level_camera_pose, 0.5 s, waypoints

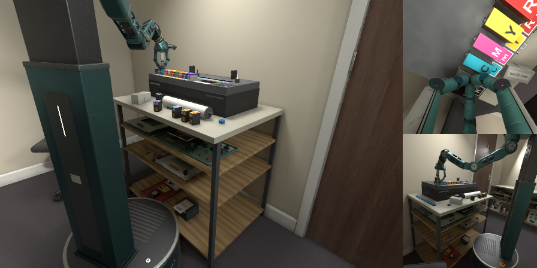R -252 132 1444, 0 100 2, -71 2 -70, 6, tips 0 -12 151, 10 6 151, -9 5 151. Base. Camera 1107, 1 38 92, 100 -2 0
R437533611500600502429502430006t500500500i500500500m500500500 B500500500

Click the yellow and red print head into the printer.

R444528591502600499419501441055t500477501i520511501m480512501
